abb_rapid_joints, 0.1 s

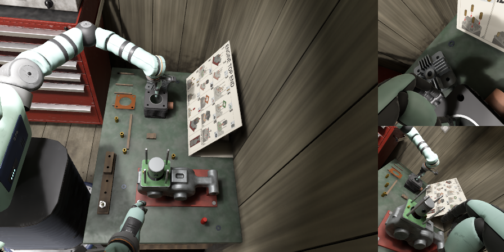R joints 59 43 6 111 135 -130 37, 475 -184 1081, 8 19 -98, 37 91 21, 49, tips 12 -3 105, 13 82 105, 6 37 62. L joints 53 76 -42 97 108 -117 159, 507 404 846, 0 -37 -93, 0 -93 37, 19, tips 13 -24 104, 17 -55 105, 6 -57 105. Torso joints 189. Base. Camera 512 -331 1797, 12 51 -85, 99 -2 13
T_ROB_R: MoveAbsJ [59.3,43.1,6.3,111.4,135.4,-129.9,36.8], vmax, fine, tool0;
T_ROB_R: g_MoveTo 49.4;
T_ROB_R: Set_thumb [12.4,-2.9,104.7];
T_ROB_R: Set_index [12.7,81.5,105.3];
T_ROB_R: Set_middle [5.5,36.6,62.2];
T_ROB_L: MoveAbsJ [52.6,75.8,-42.2,96.8,108.4,-117.2,159.5], vmax, fine, tool0;
T_ROB_L: g_MoveTo 19.1;
T_ROB_L: Set_thumb [13.0,-24.5,104.0];
T_ROB_L: Set_index [17.4,-55.3,104.9];
T_ROB_L: Set_middle [5.5,-57.1,105.3];
Set_torso [188.5];
Set_base [0.0,0.0,0.0];

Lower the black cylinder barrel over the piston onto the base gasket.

T_ROB_R: MoveAbsJ [59.3,43.0,6.4,111.4,135.4,-129.9,36.8], vmax, fine, tool0;
T_ROB_R: g_MoveTo 49.2;
T_ROB_R: Set_thumb [12.6,-2.7,104.8];
T_ROB_R: Set_index [12.7,81.7,105.3];
T_ROB_R: Set_middle [5.5,36.4,62.7];
T_ROB_L: MoveAbsJ [53.2,76.2,-41.8,96.9,110.0,-117.4,158.4], vmax, fine, tool0;
T_ROB_L: g_MoveTo 4.2;
T_ROB_L: Set_thumb [21.0,-71.5,69.3];
T_ROB_L: Set_index [16.8,-20.2,84.3];
T_ROB_L: Set_middle [4.0,-35.0,94.3];
Set_base [-0.1,0.1,0.0];
